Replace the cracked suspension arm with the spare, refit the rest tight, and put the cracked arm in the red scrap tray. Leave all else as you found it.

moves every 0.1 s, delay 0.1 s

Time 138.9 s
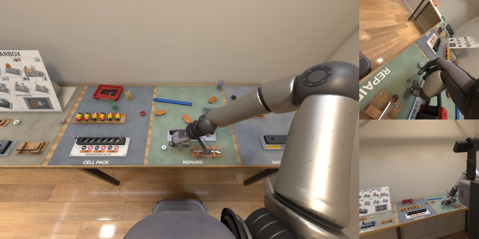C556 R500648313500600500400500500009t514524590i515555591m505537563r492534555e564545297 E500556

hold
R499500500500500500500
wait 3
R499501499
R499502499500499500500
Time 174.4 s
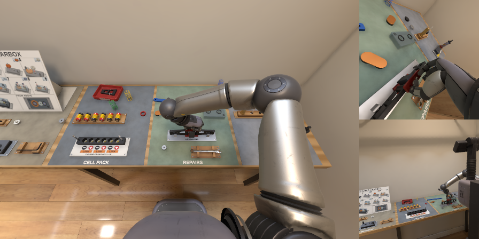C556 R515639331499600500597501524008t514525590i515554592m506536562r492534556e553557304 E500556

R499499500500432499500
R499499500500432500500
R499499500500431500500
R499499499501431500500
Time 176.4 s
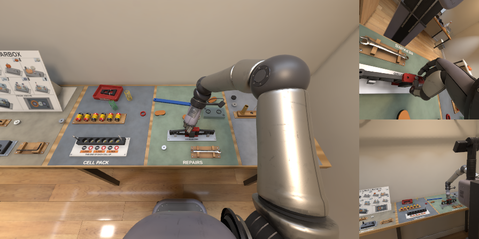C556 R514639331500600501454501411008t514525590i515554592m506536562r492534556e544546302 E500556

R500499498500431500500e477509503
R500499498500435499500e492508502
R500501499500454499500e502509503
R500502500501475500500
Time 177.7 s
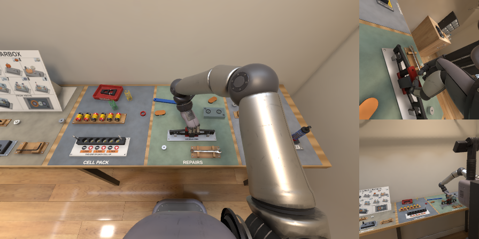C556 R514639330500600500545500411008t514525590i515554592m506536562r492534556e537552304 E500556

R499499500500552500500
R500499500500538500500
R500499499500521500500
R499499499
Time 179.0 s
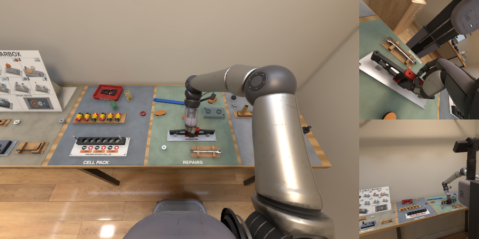C556 R514639331500600500487500401001t515529591i515549592m506536562r492534556e545552304 E500556

Rt500501498i500498498r500500499
Rt500505498i501496497m500500498r500500497
Rt500506497i501495496m500500497
Ri501495497
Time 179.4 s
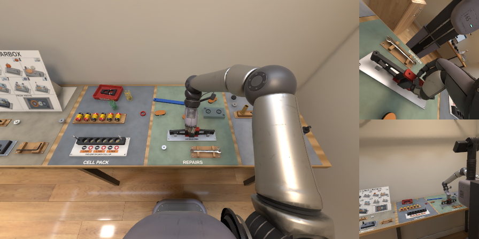C556 R514639331500600500487500401001t515528590i515547591m506536561r492534555e545552304 E500556

R499500500500512500500t500506498i501494497m500500497r500500498
R499500500500532500500m500500497r500500498
R499499500500551500500r500500498
R499500501500562500500m500500497r500500498
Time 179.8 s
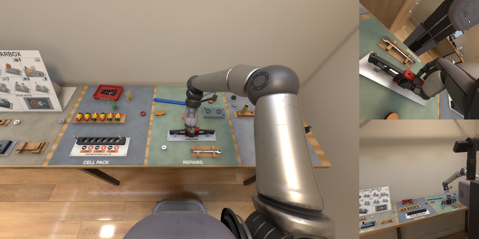C556 R514639331500600500474501403000t514529590i515548591m506536558r492534552e548552304 E500556

R500500501500567500500t501505498r500500498
R500500501500568500500
R500500501500568500500m500501498r500501498
R500499501500568501500
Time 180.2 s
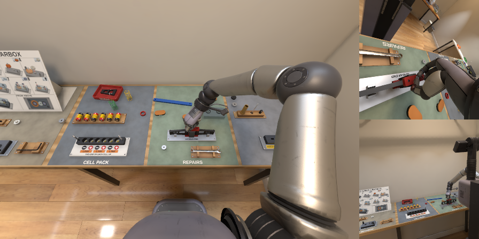C556 R514639331501600501416501446000t515529590i515548591m506536555r492534549e560547299 E500556

R500499500500568501500
R500499500500567500500
R501500500500567500500t501506498m500501499r500501499
R501500500500567500500
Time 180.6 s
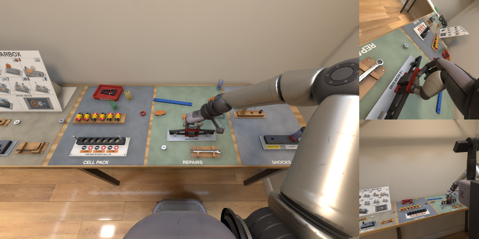C556 R514639331500600500402500522001t515529590i515547592m506537553r492535548e569540292 E500556

R501500499500568500500e503499497
R501500499500568499500
R501500499500567499500e486507512
R501500499500567499500
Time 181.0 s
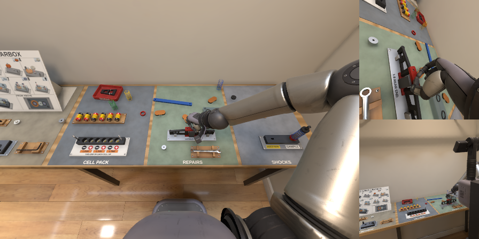C556 R514639332499600500447500585002t515529590i515547592m506538552r492536547e570538290 E500556

R501500498501567499500
R500500498501568499500
R500500498501568499500
R499500498500567499500e463517519
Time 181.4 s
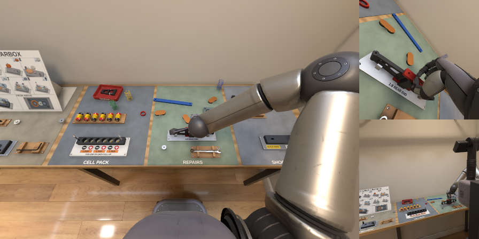C556 R515639331500600500522500598002t515529590i515547592m506538552r492536547e560540296 E500556

R499500498500567499500
R499500498500567500500
R498500498500568500500
R498501499500568500500
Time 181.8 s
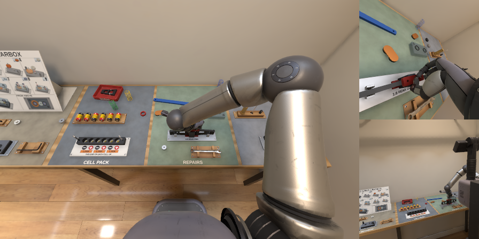C556 R515639331500600500584500554002t515529590i515547591m506538552r492536547e549546302 E500556

R498501499500568500500
R498501499500567500500
R498501500500567500500
R498501500500567500500
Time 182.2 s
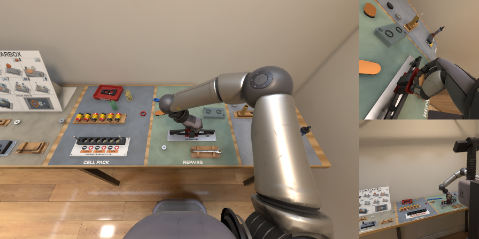C556 R515639330500600500598500478002t515529590i515547591m506538552r492536547e544554305 E500556

R498501500501568500500
R499500501501568500500
R499501501500568500500
R499501501500568500500
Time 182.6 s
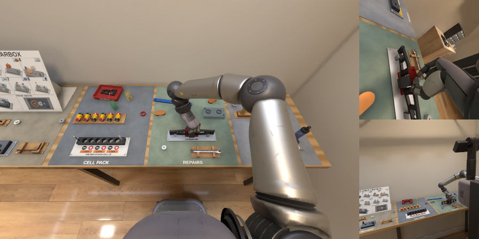C556 R514639330500600500554500416002t515528590i515547591m506538552r492536547e547560306 E500556

R500500501500556500500
R500500501500536500500
hold
hold
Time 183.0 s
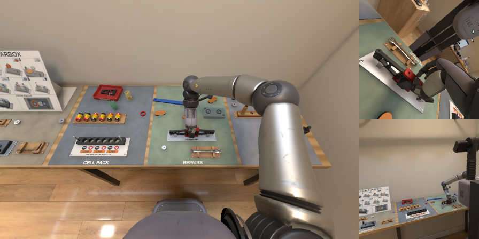C556 R514639330500600499492499400002t514528590i515547592m506538552r492536547e555563305 E500556

Rt502506497i501495497
Rt502505497i501496498
Rt502504498
Rt500501500i500499500
R500499500t500499500i500501500
R500495500t500497500i500502500
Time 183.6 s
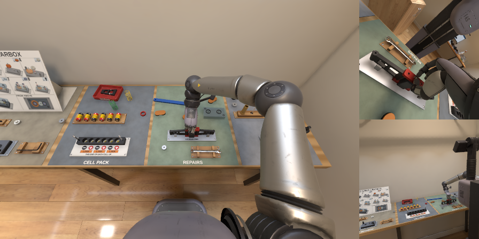C556 R514639331500600499487500401002t514528590i516547592m506538552r492536547e556563305 E500556

R500492500t500496500i499504500
R499488499t500495500i499505500
R499488499t500498500i499505500m500499504r500499504
R499490499m500498506r500498505
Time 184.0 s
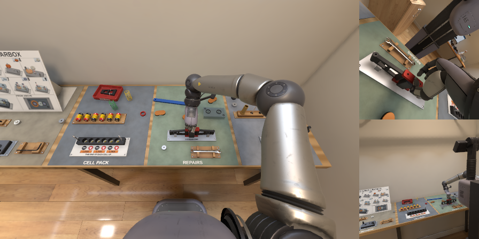C556 R514637330500600500487500401007t514525590i515551592m506538552r492536547e556561304 E500556

Rt501500500i500502500m500499507r500498506
R499497499m500500506r500499504
Rr500500503
Rr500500502
